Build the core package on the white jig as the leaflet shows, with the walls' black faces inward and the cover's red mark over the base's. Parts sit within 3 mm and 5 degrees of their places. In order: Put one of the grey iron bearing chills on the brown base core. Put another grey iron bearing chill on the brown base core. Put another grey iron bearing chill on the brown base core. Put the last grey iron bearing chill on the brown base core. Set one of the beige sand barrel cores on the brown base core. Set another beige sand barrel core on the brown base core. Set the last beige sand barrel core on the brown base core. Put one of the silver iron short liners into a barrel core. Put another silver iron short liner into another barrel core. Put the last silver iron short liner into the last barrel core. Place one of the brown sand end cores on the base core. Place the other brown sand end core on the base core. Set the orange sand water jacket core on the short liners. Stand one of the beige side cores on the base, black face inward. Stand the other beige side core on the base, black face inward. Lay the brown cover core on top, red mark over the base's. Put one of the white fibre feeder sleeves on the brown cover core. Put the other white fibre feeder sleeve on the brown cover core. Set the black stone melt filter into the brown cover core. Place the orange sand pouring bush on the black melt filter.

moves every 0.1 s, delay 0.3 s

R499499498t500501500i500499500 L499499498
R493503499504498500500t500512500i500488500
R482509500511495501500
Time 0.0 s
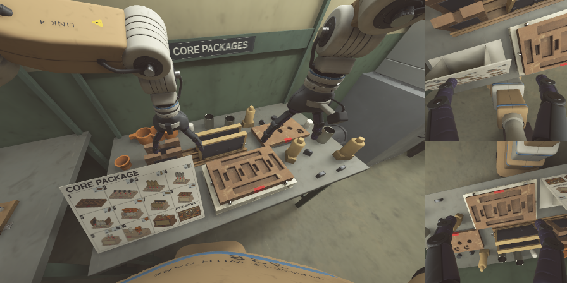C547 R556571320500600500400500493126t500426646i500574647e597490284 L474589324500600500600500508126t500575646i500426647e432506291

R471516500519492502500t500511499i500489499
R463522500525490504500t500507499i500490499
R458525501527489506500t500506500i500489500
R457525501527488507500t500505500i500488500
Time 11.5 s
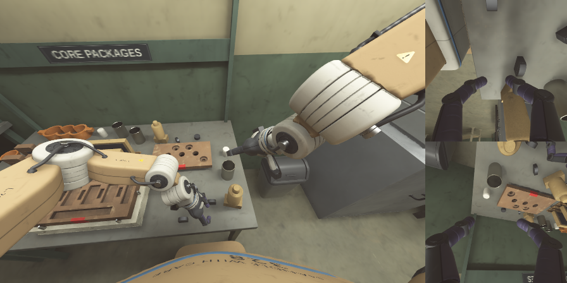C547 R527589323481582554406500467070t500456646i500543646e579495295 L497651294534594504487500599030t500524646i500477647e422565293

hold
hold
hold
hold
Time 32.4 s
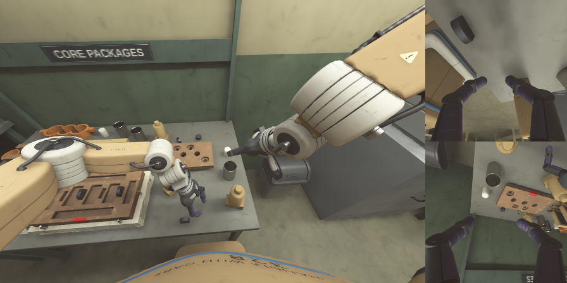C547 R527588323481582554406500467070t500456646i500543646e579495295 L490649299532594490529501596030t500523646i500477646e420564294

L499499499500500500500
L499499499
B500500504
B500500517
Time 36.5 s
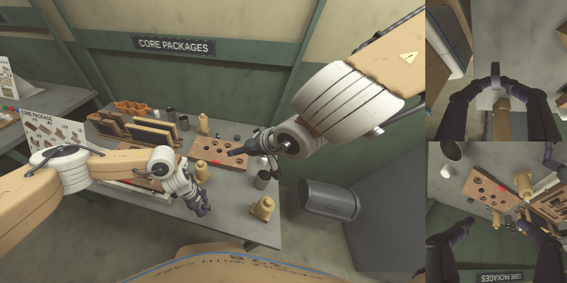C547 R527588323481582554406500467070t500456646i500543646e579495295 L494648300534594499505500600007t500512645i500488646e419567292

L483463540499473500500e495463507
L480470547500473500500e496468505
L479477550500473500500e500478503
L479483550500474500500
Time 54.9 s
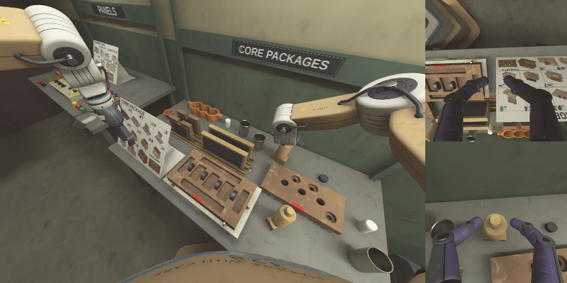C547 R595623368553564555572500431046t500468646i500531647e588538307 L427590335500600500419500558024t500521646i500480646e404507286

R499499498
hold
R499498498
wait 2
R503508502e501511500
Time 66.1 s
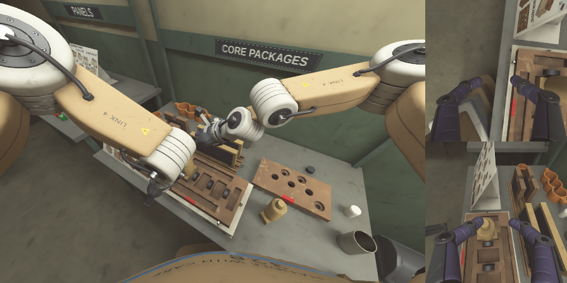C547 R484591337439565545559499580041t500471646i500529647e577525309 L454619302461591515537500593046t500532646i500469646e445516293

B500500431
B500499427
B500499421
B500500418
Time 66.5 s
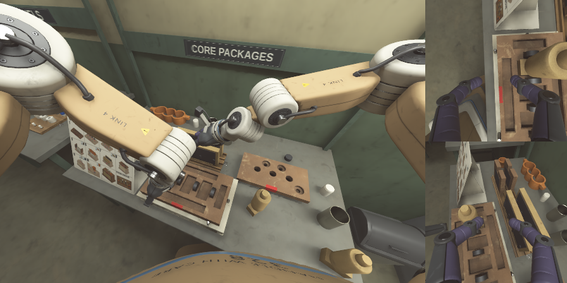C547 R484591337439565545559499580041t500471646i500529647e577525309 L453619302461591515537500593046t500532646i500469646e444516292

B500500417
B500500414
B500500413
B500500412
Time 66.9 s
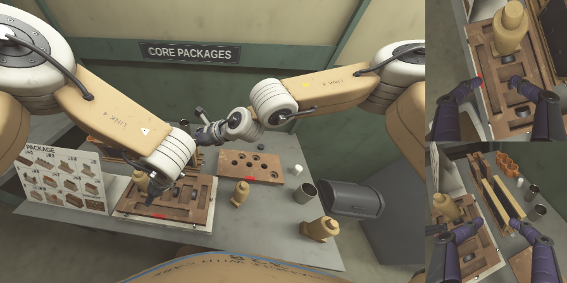C547 R484591337439565545559500580041t500471646i500529647e576525310 L453619302461591515537500593046t500532646i500469646e444516292

B500499414
B500499415
B500500417
B500500418
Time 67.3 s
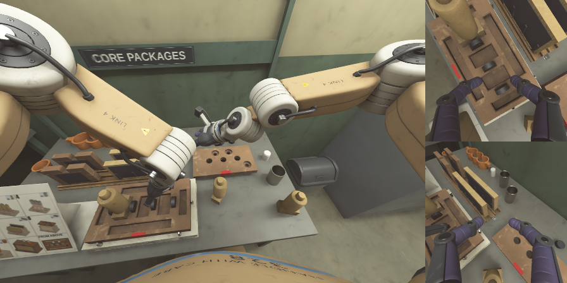C547 R484591337439565545559500580041t500471646i500529647e579525308 L453619302461591515537500593046t500532646i500469646e446516294

B500500422
B500500425
B500500430
B500500437
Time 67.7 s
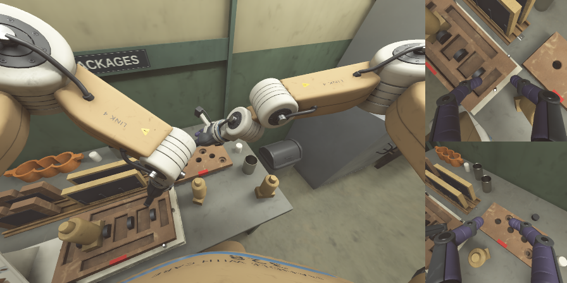C547 R484591337439565545559499581041t500471646i500529647e576525310 L453619302461591515537500593046t500532646i500469646e444516292

B500500441
B500500447
B500500454
B500500462
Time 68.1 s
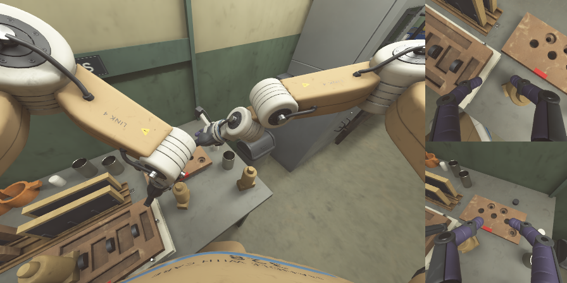C547 R484591337439565545559500581041t500471646i500529647e577525309 L453619302461591515537500593046t500532646i500469646e444516292

B500499469
B500499476
B500500484
B500500492
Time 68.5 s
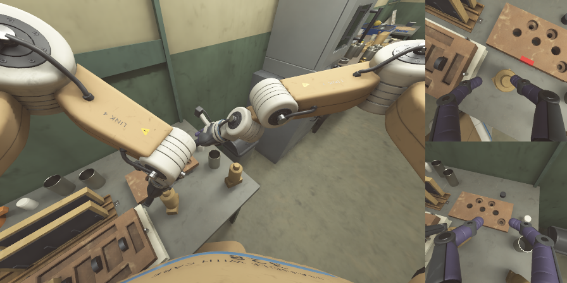C547 R484591337439565545559500580041t500471646i500529647e578525309 L453619302461591515537500593046t500532646i500469646e445516293

hold
hold
L500510502500501500500
L500522505500502500500
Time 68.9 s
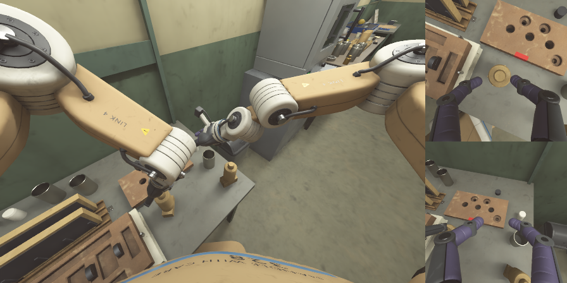C547 R484591337439565545559499580041t500471646i500529647e579525308 L453619302461591515537500593046t500532646i500469646e446516294

L498526505
L497523503501501500500t500495500i500505500
L496518501
L496513499t500495500
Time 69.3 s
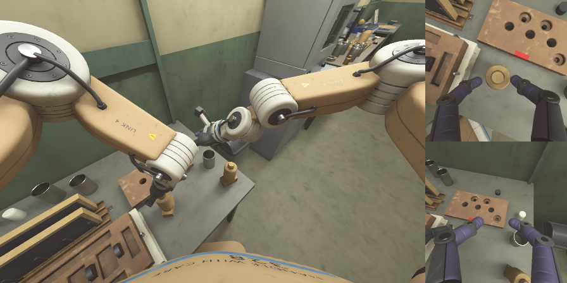C547 R484591337439565545559499580041t500471646i500529647e579525308 L453625304461591515538501592046t500532646i500469646e447520295

L498507499t500495500i500505500e495510503
Lt500495500i500505500
Lt500495500
Lt500499500i500505500
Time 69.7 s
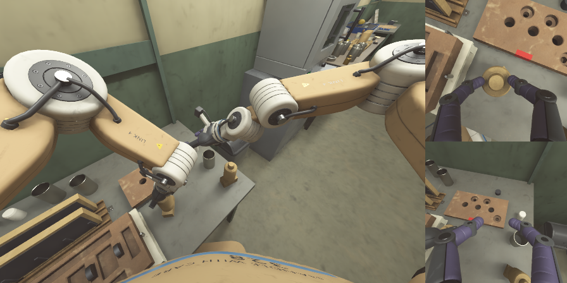C547 R484591337439565545559499580041t500471646i500529647e579525308 L452632305461590516539500592036t500526646i500474646e448526296

Li500505500
Lt500493498i500508498
Lt500491497i500509497
L500500499t500489497i500511496
Lt500490497i500513495
Lt500490497i500514495
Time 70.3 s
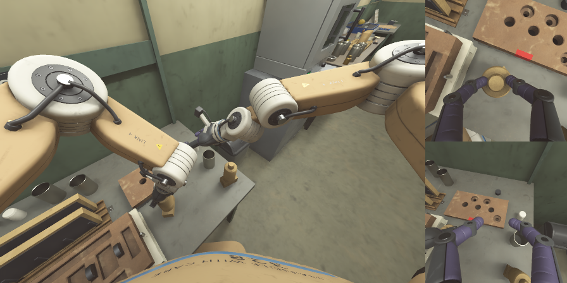C547 R484591337439565545559499580041t500471646i500529647e579525308 L452633305461590517539500592026t500522646i500479647e447528297

L500498498t500489497i500516495
L500495498t500489496i500517494
L500489498500499500500t500487496i500518494
L499481498500498500500t500486495i500519492
L499471497500496500500t500485495i500521492
L498461495500494500500t500485494i500522491
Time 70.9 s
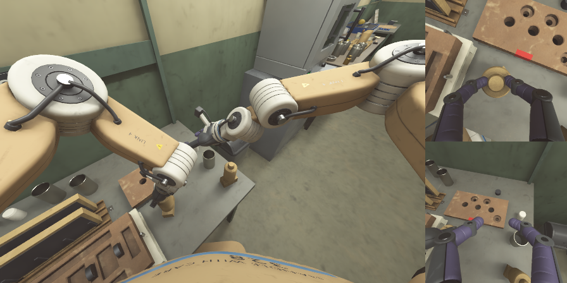C547 R484591337439565545559499580041t500471646i500529647e579525308 L452632304461591517539500592024t500521646i500480646e447528296

L498454493500493500500t500484494i500524490e492464491
L497452492500492500500t500483493i500525489e493460487
L496452490500492500500e495457482
L495454489499492501500t500482493i500527488e493461481
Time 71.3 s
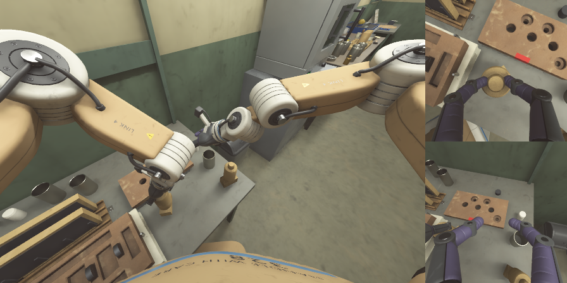C547 R484591337439565545559499580041t500471646i500529647e579525307 L452622303461591515534500594024t500520646i500480647e444520295

L496459489499493501500t500481492i500528487e491470484
L496466491499494500500t500480491i500529486e494474484
L498475494t500479491i500530485e498478485
L499484495500498500500e502486489
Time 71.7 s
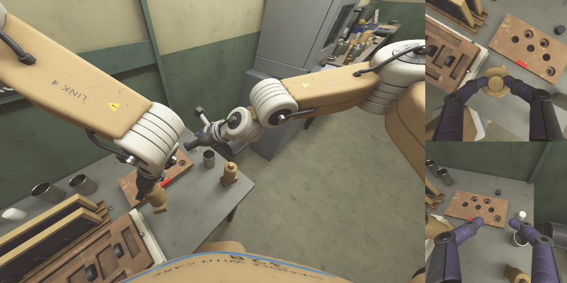C547 R484591337439565545559499581041t500471646i500529647e579525308 L450603300459591511523499597024t500520646i500480646e441502289

Lt500478490i500532484e502495495
Lt500477490i500533483
L500497499t500476489i500534482
Li500535482
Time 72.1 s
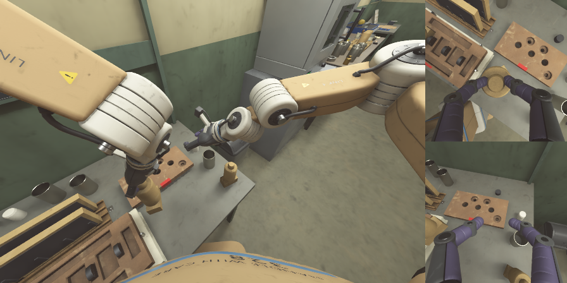C547 R484591337439565545559499580041t500471646i500529647e579526308 L449594297459591508518499598023t500520646i500480646e439493283

Lt500475488i500536480
Lt500474488i500537480 B496505499
Lt500473487i500538479 B489513499
L498497497500500500500i500539478 B481522498
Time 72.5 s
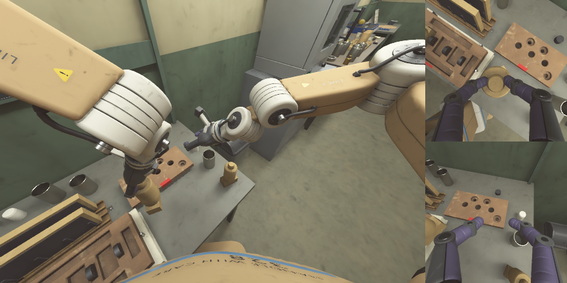C547 R484591337439565545559499580041t500471646i500529647e579525308 L449593297459591508518500598023t500520646i500480646e439493282

Lt500472486i500540477 B474530498
Li500541476 B469537498
B464543498
B463544498
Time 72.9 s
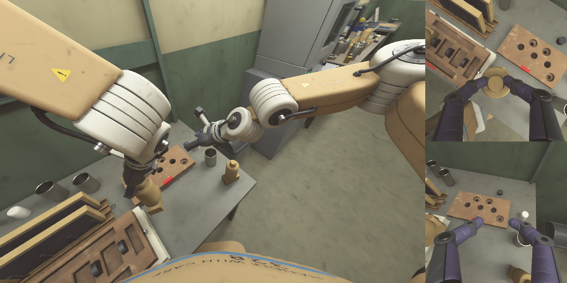C547 R483591336439565545559500581041t500471646i500529647e577525306 L449593296458591507517500598023t500519646i500480646e437493281

B461546497
B462545497
B465542498
B470535498
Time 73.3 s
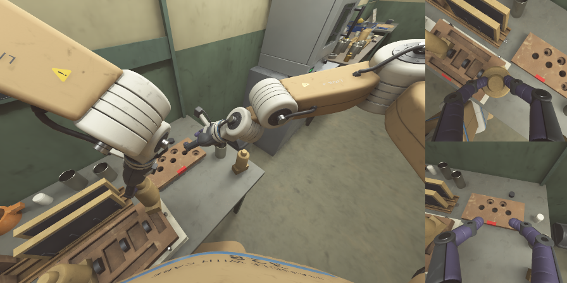C547 R484591337439565545559499581041t500471646i500529647e577525305 L449593297459591508517500598023t500519646i500480646e436493280

B475529498
B483520499
B491511500
hold
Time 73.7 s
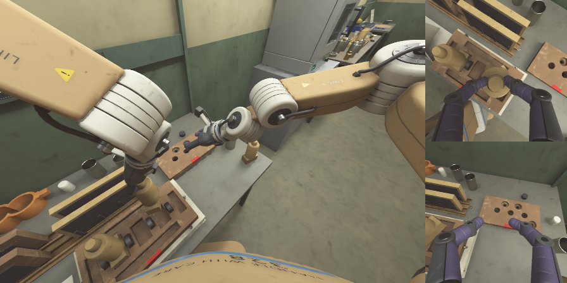C547 R484591337439565545559499580041t500471646i500529647e578526307 L449593298459591508518500598023t500519646i500480646e438493282

hold
hold
hold
hold
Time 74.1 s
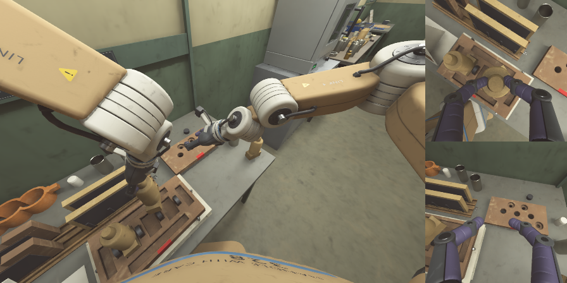C547 R485591338440566545559499580041t500471646i500529647e580526308 L450593298459591507518500598023t500519646i500480646e440493283

hold
hold
R502499500500501500500t500499500i500501500
R512503504499507499500t500497500i500502500 L499498496500498500500
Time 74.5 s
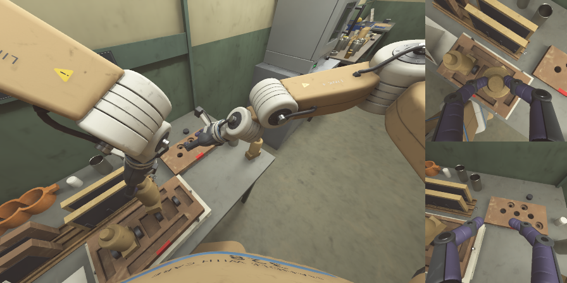C547 R484591337439565545559499580041t500471646i500529647e579525308 L449593297459591508518500598023t500519646i500480646e439493282

R523508510498514497500 L498499491500495500500
R534513517496521495500 L495502485500490500500
R542516521494526495500 L493506481500486500500
R547518524493529495500 L491511478500483500500
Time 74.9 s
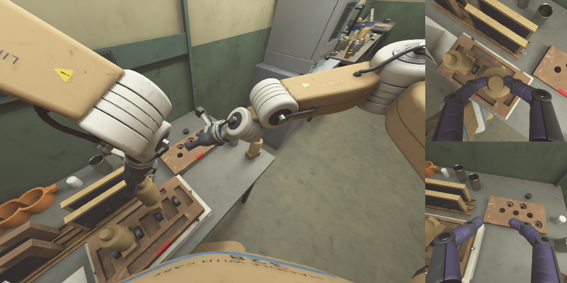C547 R486592338441566547562500578043t500470646i500529647e579525308 L449593297459591507516500599023t500519646i500480646e438493283

R549518525493530495500 L492515477500482500500
R549518525493530496500 L493517481499483500500
R551519526492531497500 L495516485499486500500
R551519526491531497500 L498511491500491500500
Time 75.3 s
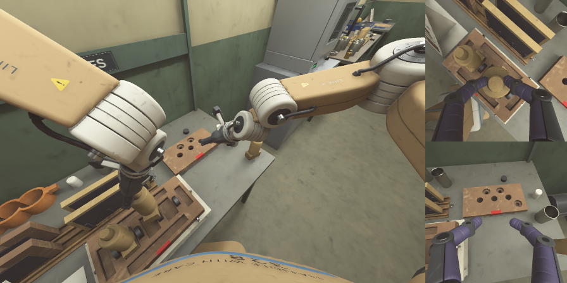C547 R503598347464573558585501553046t500468646i500530647e579525308 L446597290458591500498500600023t500519646i500480646e436496285

R552519527491532498500 L499507495500495500500
R551519527492532499500 L500502497
R550519526492531500500 L500499498500499500500
R549519525492529502500 L500497499
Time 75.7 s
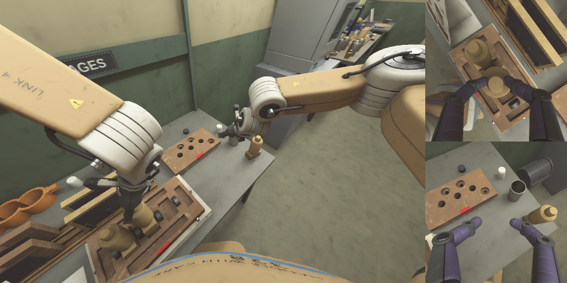C547 R525607358492581558599501512046t500468646i500530647e578528308 L444604284459591491478500598023t500519646i500480646e434502289

R547517524493527502500
R541514521495521502500
R530510515497514501500
R517504507499507501500
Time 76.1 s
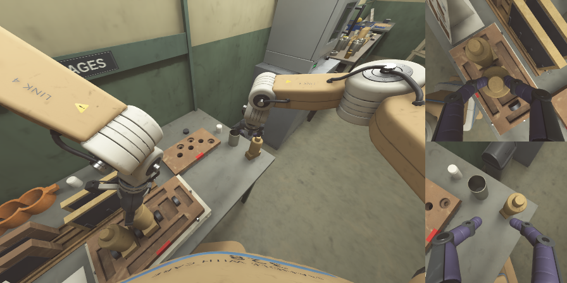C547 R546616369515588545595500468046t500468646i500530647e576534309 L443606283459591490476500597023t500519646i500480646e434504290

R506500502
hold
hold
L500499499
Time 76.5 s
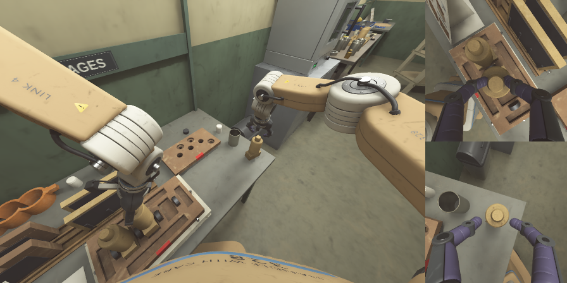C547 R559621376522591535585500448046t500468646i500530647e572538309 L443606283459591490476500597023t500519646i500480646e434503290

L500500498
L499503498501499499500
L498505498501499498500
L498507498501499498500
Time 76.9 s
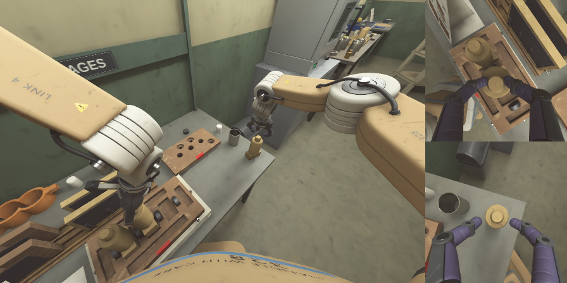C547 R560621376522591536585500448046t500468646i500530647e572538309 L443606283459591490476500597023t500519646i500480646e434504290

L499507498
L500506498
L500505498
L500503499
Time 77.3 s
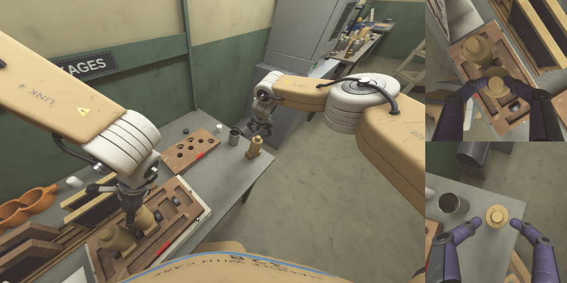C547 R560621376522591536585500448046t500468646i500530647e572539309 L443609283461592490475500597023t500519646i500480646e432506291

L500501499
hold
hold
hold
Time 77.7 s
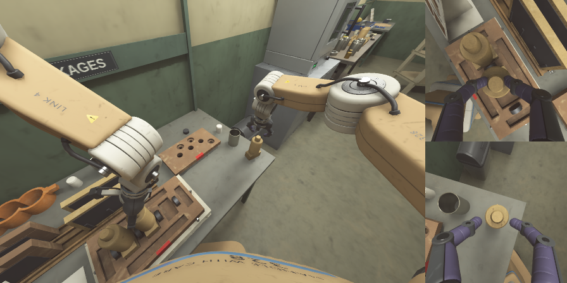C547 R560621376522591536585500448046t500468646i500530647e572539309 L443612283461592490475500597023t500519646i500480646e433509292

hold
hold
L501498498
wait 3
R502509499501501499500 L500500498t500485494i500523490
R504518500 L500501498t500501500i500501500
R504522500500501500500 Lt500502500i500498500
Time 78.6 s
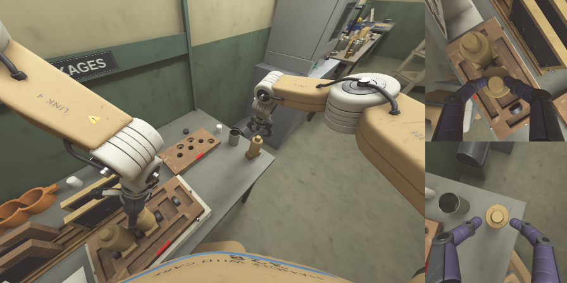C547 R560621376522591536585500448046t500468646i500530647e572538309 L443613283461592490475500597023t500519646i500480646e433509292

R503518501t500505500i500494500 Lt500503500i500496500
R502514501 Lt500507500i500492500
R502509500501500500500t500505500 Lt500508500i500492500
R501504499t500505500i500494500 Lt500508500i500491500
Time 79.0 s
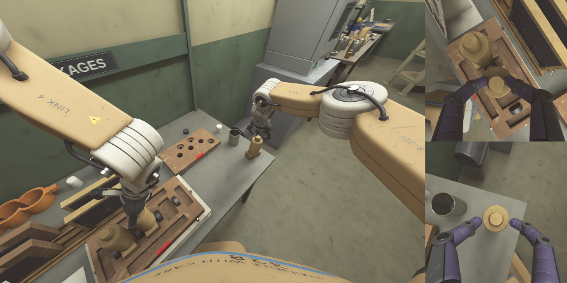C547 R561626377523590536585500447046t500468646i500530647e570543309 L443613283461592490475499597025t500521646i500480646e433509293

R500501498t500505500i500495500 L500497499t500503500i500492501
R500499498t500505500i500494500 L500485499t500499500e498486494
Rt500505500i500494500 L499473502501502500500t500506500i500491500
Rt500501500i500497500 L493472516500508502500t500518500i500483500
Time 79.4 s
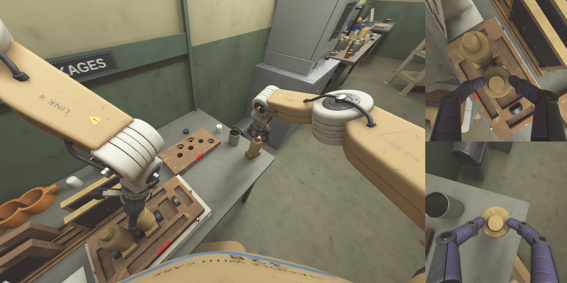C547 R562633378523591536584500446034t500474646i500524647e568547309 L443613283461592490475500597039t500529646i500474646e433509293

Rt500511496i500483494 L487480531499513505500t500519500i500484500
Rt500522491i500469485 L482496544499516506500
Rt500520492i500473487 L480511550500517507500
Rt500514495i500481492 L479519551501518507500
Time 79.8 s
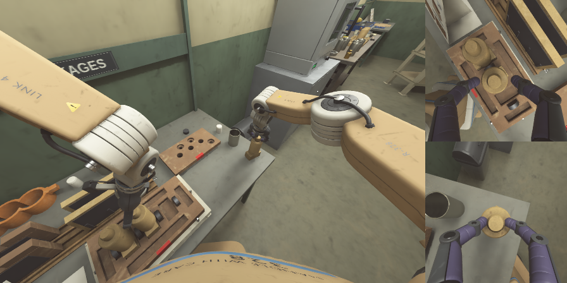C547 R562633378523590536584500446027t500478647i500521647e568547309 L442605286460591493479499598057t500536646i500463647e432502289

Rt500513495 L479521550501518507500
R499497497t500516494i500476490 L479521550502518506500e505529512
R497495495500499500500t500515494i500478491 L479522552503518506500e503532512
R493490492500496500500t500513495i500480492 L478522551503518506500e498533511
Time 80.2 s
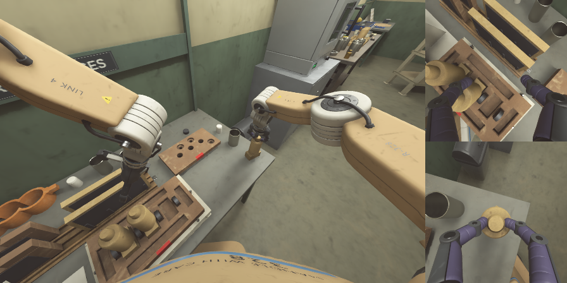C547 R561633378523591536584500446024t500479646i500520646e568547309 L434607306451587501503500600081t500549646i500452647e435506291

R488485487500492500500t500515494i500478491 L479522551504519506500e493538511
R479480481500487500500t500518492i500474488 L479522549504519506500e486543510
R471475474500482500500t500521491i500470485 L478523550505519506500e483546508
R464474469500478500500t500523489i500466482 L477522550505519506500e482545505
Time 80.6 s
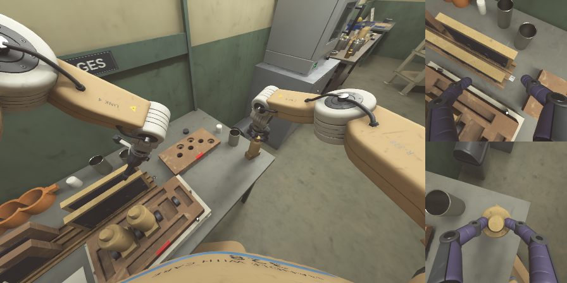C547 R560632377522591536586500449024t500479646i500520646e570545308 L425616328446583515527501596081t500549646i500452647e436517295

R461474466500475500500t500526487i500463479e508479499 L478522549505518505500e485545501
R458475465499474500500t500528486i500460476e503480499 L478522548505518505500e486543499
R458475466499474500500e498482499 L479520545506517505500e491540497
R459476466499473500500e496485499 L482517538505513504500e497536495
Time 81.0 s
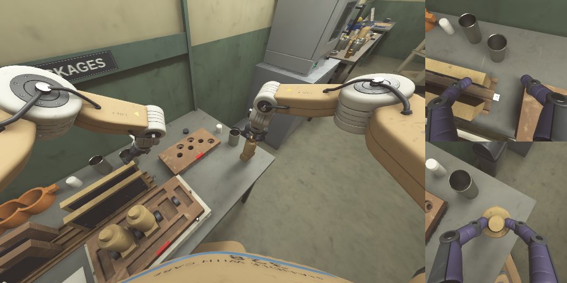C547 R549624368512590541596500471023t500480646i500520646e578537308 L417625350446578532551500586081t500549646i500451647e430534298

R458475465500473500500e494484499 L486512531504509502500e504533495
R458475465500473500500e491485499 L493506516503505501500
R458475466499473500500e489487499 L498501504
R458476466499474500500e487485498
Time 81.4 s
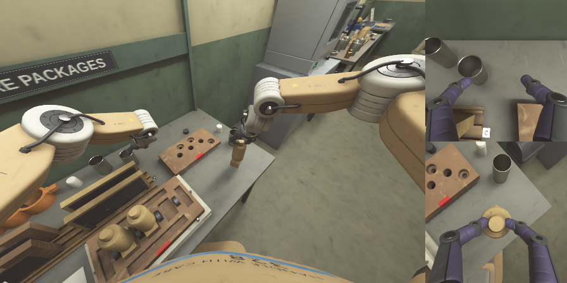C547 R531615354497590543600500508023t500480645i500520646e580530308 L409634370449572546568501573081t500549646i500451647e427550297

R461477468500476500500
R465479471500479500500
R470481475499483500500
R480487484499490500500
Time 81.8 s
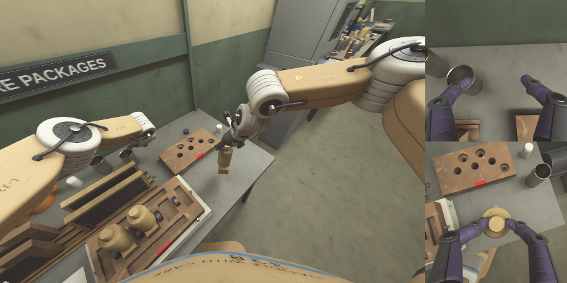C547 R514606340481590539590499545023t500480645i500520646e576523307 L408636375450571550571500570081t500549646i500451647e427554297

R488491490500494500500
R496494495500497500500
hold
hold
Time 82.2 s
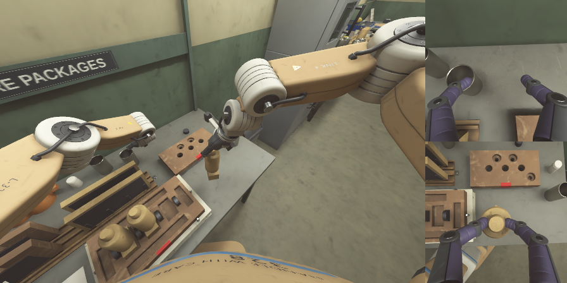C547 R501600331473591533576499565023t500480645i500520646e570519306 L408636375451571550571500570081t500549646i500451647e427554297

R501497498
hold
hold
L500497497
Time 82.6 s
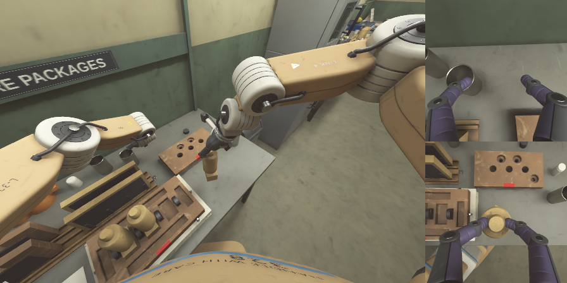C547 R500599330472591532574499567023t500480645i500520646e570518306 L408636375451571550571500570081t500549646i500451647e427554297

L500497496
hold
L500497497
hold
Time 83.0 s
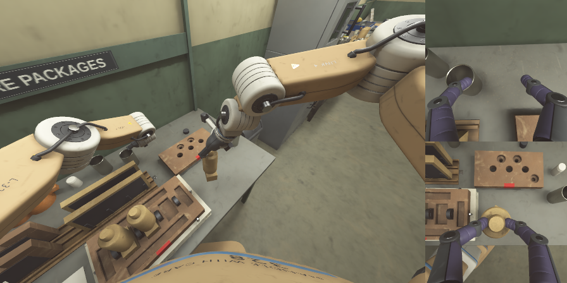C547 R500599330472591532574499567023t500480645i500520646e570518306 L408636375451571550571500570081t500549646i500451647e427554297

hold
B497504500
B491513500
B483524499
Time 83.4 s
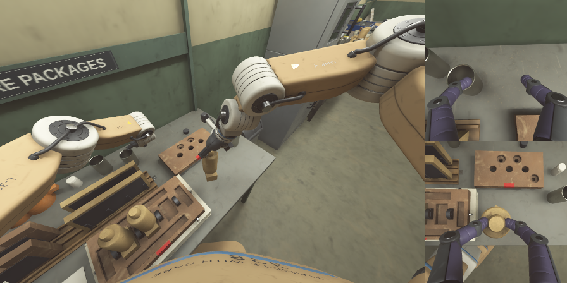C547 R500599330472591532574499567023t500480645i500520646e570518306 L408636374451571550571500570081t500549646i500451647e427554297

B477532499
B476534499
B479529499
B486519499
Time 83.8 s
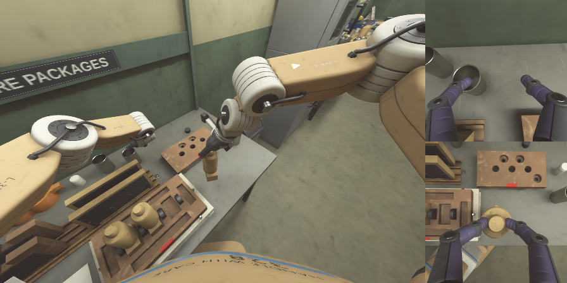C547 R499599329472591532574500567023t500480645i500520646e568518305 L407636374450571550571500570081t500549646i500451647e425553295

hold
hold
hold
hold
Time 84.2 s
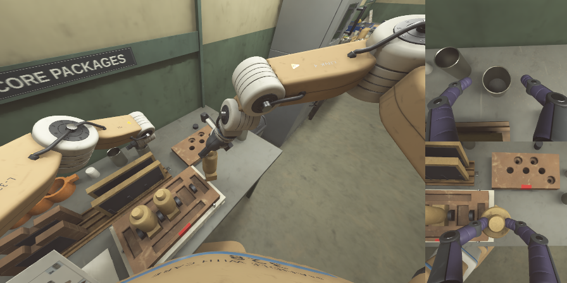C547 R500599330473591532574499567023t500480645i500520646e571519307 L408636375451571551571499570081t500549646i500451647e428554298

hold
hold
R501497499
hold
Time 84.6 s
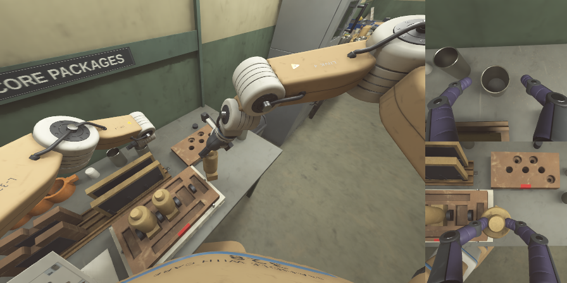C547 R499599330472591532574499567023t500480645i500520646e569519306 L407636374450571550571500570081t500549646i500451647e426554296

hold
hold
R497495495500498500500 L500502496
R493493492500496500500 L500505496
